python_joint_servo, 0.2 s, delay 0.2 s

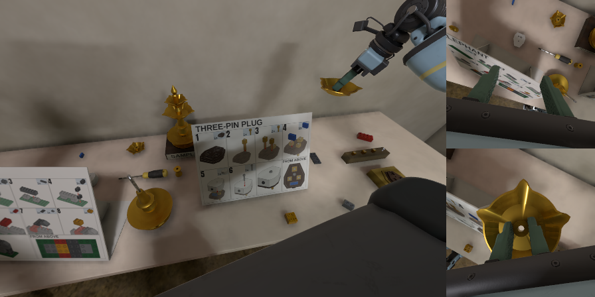R joints 95 70 -46 72 -93 96 -30, 526 -566 349, 36 19 -91, 49 -87 1, 23. L joints 115 47 -60 80 -102 108 25, 583 359 432, 31 -2 -95, -6 -100 0, 64. Torso joints 463. Base. Head -20 46. Camera 153 -28 601, 65 -24 -72, -34 -94 0
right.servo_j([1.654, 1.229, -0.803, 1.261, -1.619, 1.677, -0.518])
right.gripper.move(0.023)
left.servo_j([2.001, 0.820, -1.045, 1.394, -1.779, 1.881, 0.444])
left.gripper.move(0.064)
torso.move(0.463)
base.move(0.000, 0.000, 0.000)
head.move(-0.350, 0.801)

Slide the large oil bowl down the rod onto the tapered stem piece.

right.servo_j([1.655, 1.231, -0.802, 1.265, -1.618, 1.679, -0.515])
right.gripper.move(0.000)
left.servo_j([2.000, 0.823, -1.044, 1.396, -1.778, 1.881, 0.444])
base.move(0.008, 0.049, -0.015)
